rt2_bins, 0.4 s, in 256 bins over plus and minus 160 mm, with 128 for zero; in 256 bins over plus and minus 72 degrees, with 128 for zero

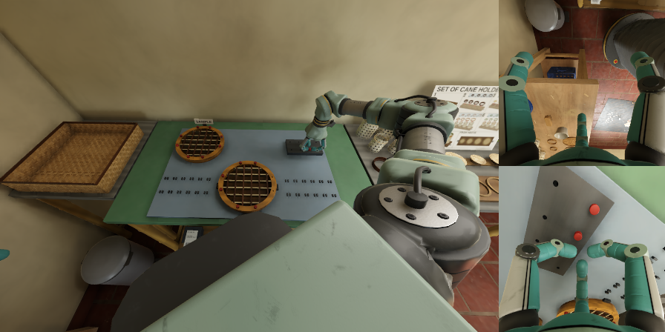R 420 -568 56, 0 1 -100, -85 53 1, 18, tips 0 -17 133, 15 9 133, -15 9 133. L 359 401 317, 0 0 -100, 0 -100 0, 142, tips 0 82 147, 71 -41 147, -71 -41 147. Base. Head -30 53. Camera 89 -38 645, 52 -31 -80, -51 -86 0

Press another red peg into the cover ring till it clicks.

0 130 122 114 128 128 128 223 128 128 128 128 128 128 128 128 128 128 128 128 128 128 128 0 128 128 128 128 128 128 128 128 128 128 128 128 128 128
